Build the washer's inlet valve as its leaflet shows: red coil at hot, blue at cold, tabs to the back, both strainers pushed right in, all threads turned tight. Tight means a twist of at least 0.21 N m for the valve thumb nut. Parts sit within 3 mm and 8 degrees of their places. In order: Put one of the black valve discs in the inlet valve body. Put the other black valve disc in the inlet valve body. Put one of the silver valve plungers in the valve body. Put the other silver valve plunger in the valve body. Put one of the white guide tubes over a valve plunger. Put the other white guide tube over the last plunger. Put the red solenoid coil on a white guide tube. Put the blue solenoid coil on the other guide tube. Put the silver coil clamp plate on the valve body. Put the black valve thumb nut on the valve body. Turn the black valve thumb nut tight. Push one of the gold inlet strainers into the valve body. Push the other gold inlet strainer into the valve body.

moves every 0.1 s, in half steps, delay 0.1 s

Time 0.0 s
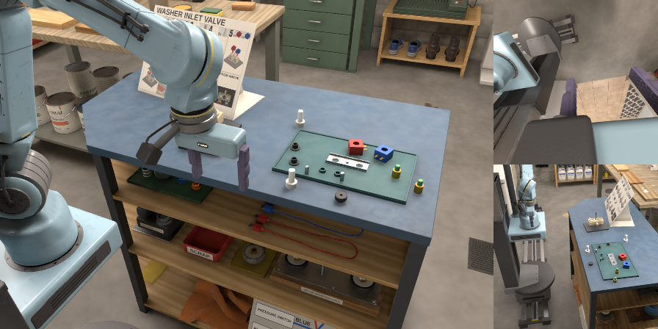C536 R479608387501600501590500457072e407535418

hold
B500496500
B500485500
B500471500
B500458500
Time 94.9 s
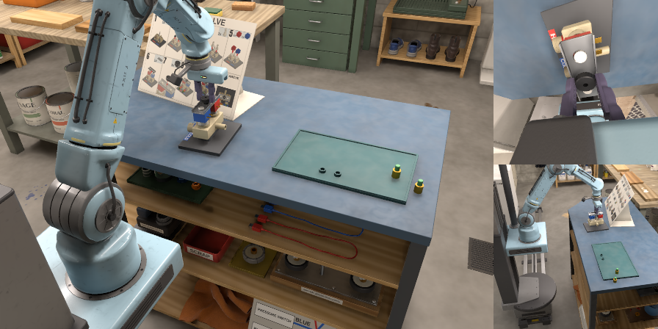C536 R465640517500600499588500453027e446549449

R508500507499608497500
R510500506498610499500
R511500502500610500500
R512498500500610500500
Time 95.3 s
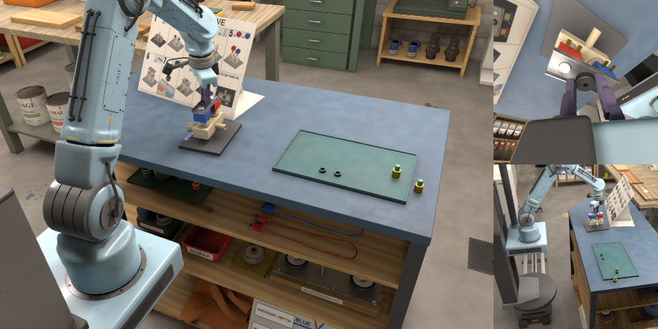C536 R467641519499600500524500403027e441550453

R511498497498610499500
R510498494498608499500
R508498493500608500500
R508498491501610498500
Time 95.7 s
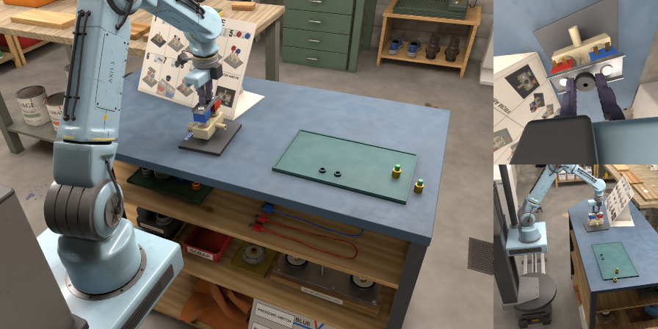C536 R469641518499600500445500417027e436550455

R506498490499610497500
R504498489500610500500
R503498488501610498500e475500504
R500498488501602498500
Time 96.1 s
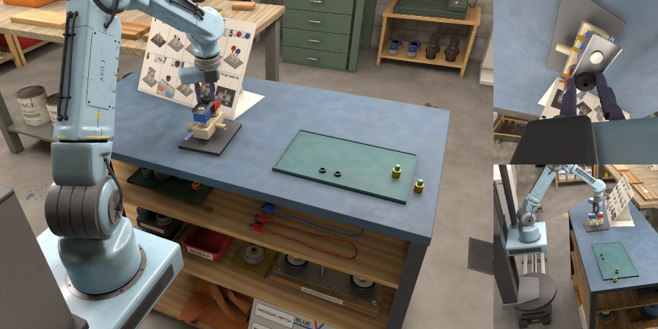C536 R471641516499600501403499474027e430551457

R499498490501588498500
R498498492501560498513
R499498497500526500500
hold
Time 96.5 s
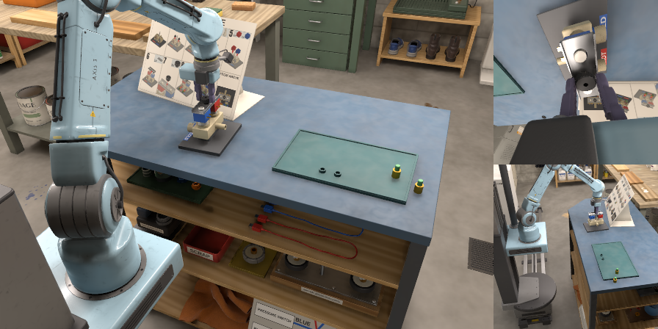C536 R471641514500600501408499540032e425551458

hold
R500500500501492498500
R504500500500478500500
R507500504500450500500
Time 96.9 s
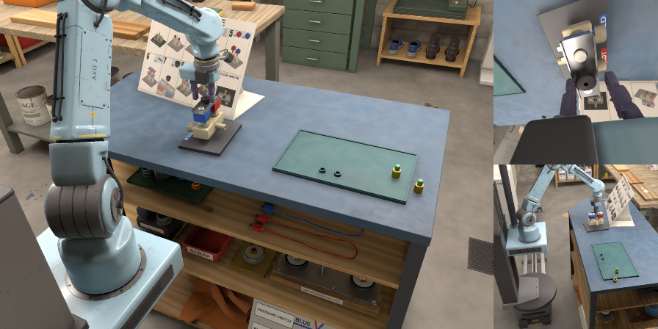C536 R471640514500600501407500536040e425551458

R507500511500416500500
R503500515499394502500
R497500517499388502500
R493500517500384500500
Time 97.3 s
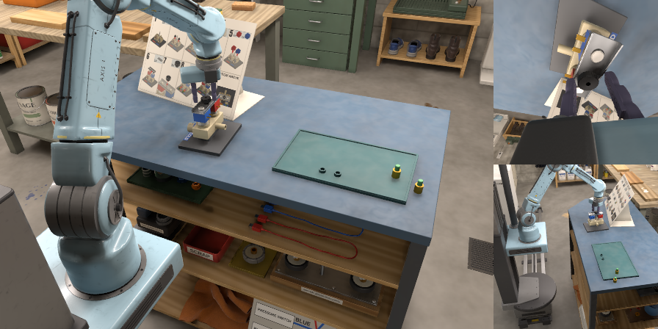C536 R472640517499600501404499472040e431551457

R489500515500386500500
R489500512499386502500
R486500508499386502500
R482500503500386500500
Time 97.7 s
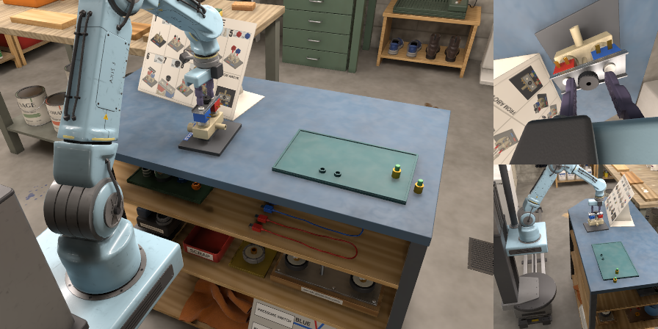C536 R470640519499600500450500413040e437551456

R481500501500386500500
R483500497499384502500
R485500494499386502500
R485500489500386500500
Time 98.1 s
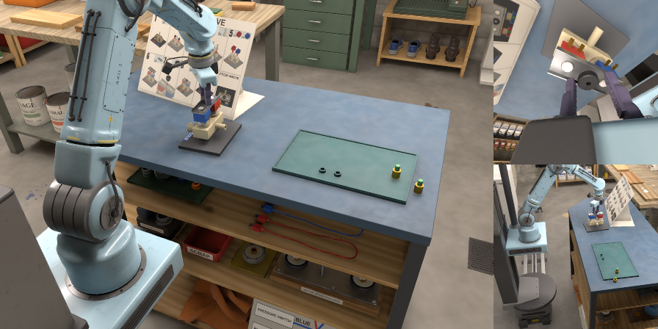C536 R466640519499600499544500410040e441550453

R486500488500386500500
R490500485500386500500
R496500484499390502500
R498500483499392502500
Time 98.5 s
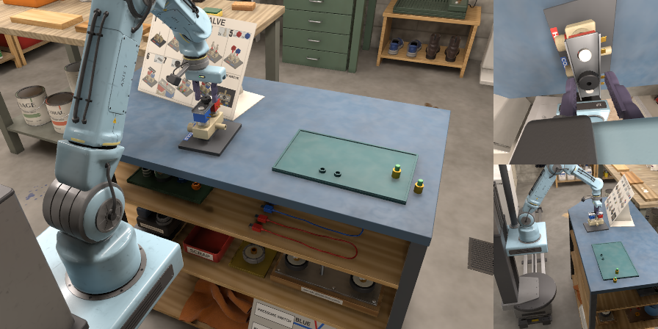C536 R463640516500600499597500476040e445548449

R502500485500392500500
R505500484500390500500
R508500486499390502500e535500479
R511500488501394503500
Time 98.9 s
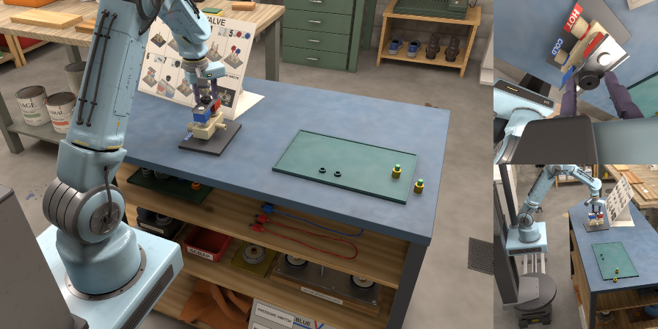C536 R464640513501600499584500555040e450548445

R515500490502394501500
R514500492500396500500
R515500497500394500500
R516500500500396500500
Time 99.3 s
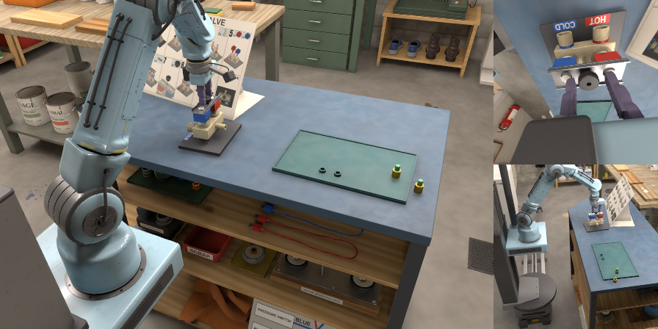C536 R467640511501600500518500598040e458548441

R515500502499398502500
R516500505499396502500
R512500507500412500500
R505500507500438500500
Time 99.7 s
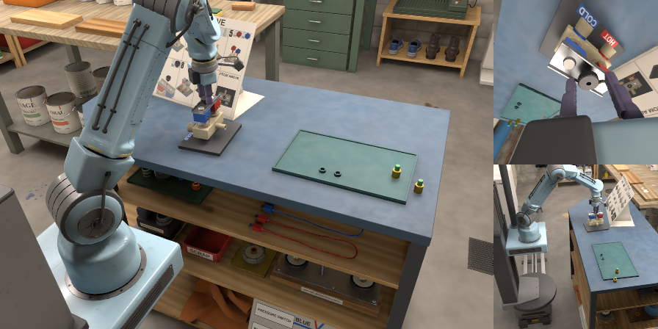C536 R470640512501600501445500583040e465551439

R501500505500464500500
hold
hold
hold
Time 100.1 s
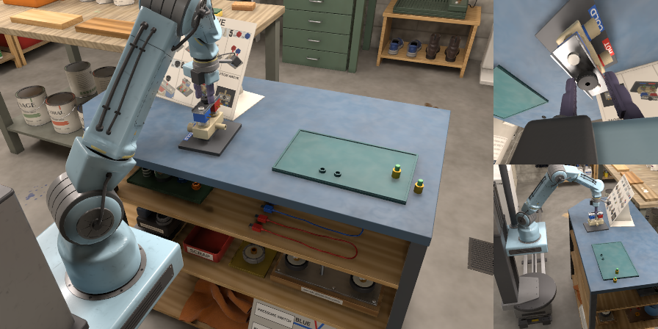C536 R470640512501600501427500569040e468553439

R498500503
R495500504500500500460
hold
hold
hold
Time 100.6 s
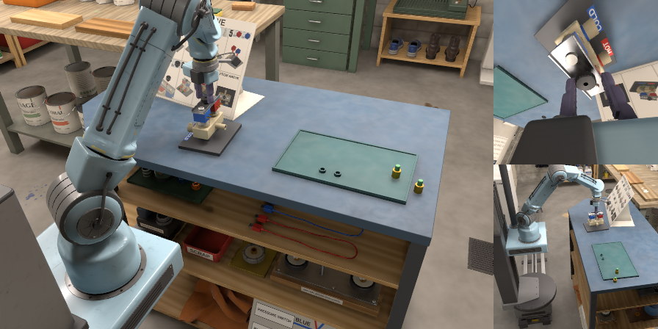C536 R470640513501600501427500569030e468553440

hold
hold
R498500499499504502500
R497500498500528500500
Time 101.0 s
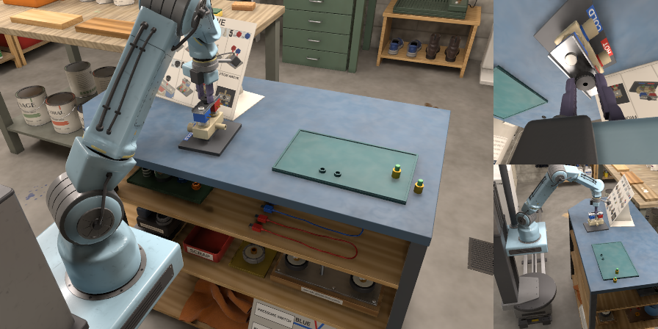C536 R470640513501600501427500569027e468553440

R495500497500554500500
R491500495500578500500
R489500496500596500500
R488500497500604500500
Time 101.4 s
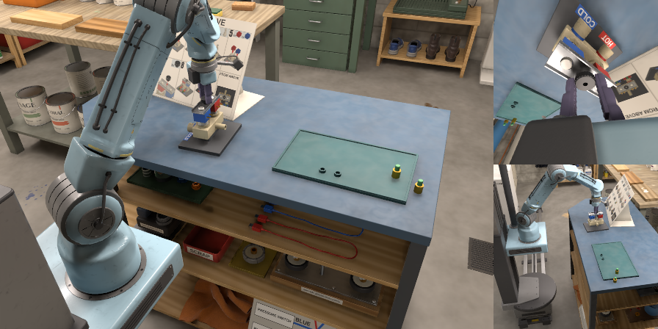C536 R469640512501600500457500590026e464551440

R487500499500604500500
R487500502501604498500
R488500505501606498500
R489500507500606500500
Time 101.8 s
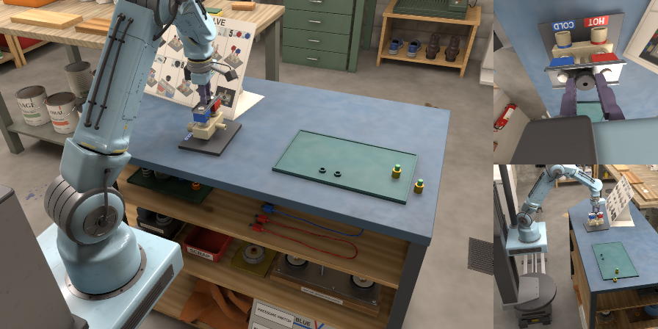C536 R466640512501600500535500594027e457549442

R491500508500608500500
R492500509499608497500
R494500510499610497500
R497500512500608500500e482504515
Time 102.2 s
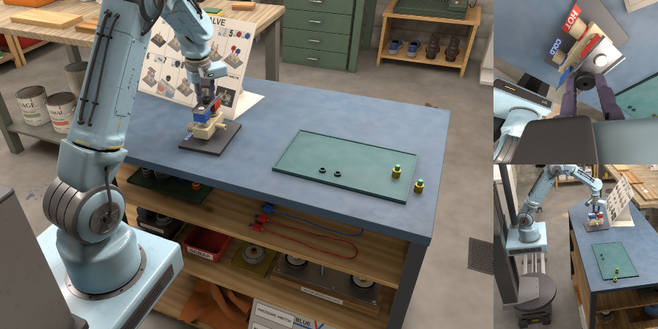C536 R464640514500600499592500539027e450548446

R500500512500610500500e484504516
R503500511501610498500e479504516
R505500512501610498500e478504517
R507500508498608499500
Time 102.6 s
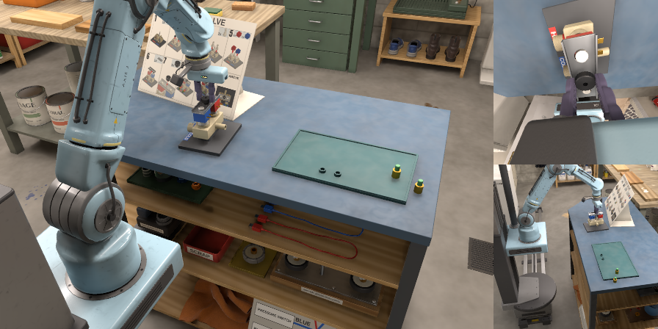C536 R464640517500600500591500458026e446549449

R509500508498610499500
R510500506498610499500
R512500503498610499500
R512500500499608497500
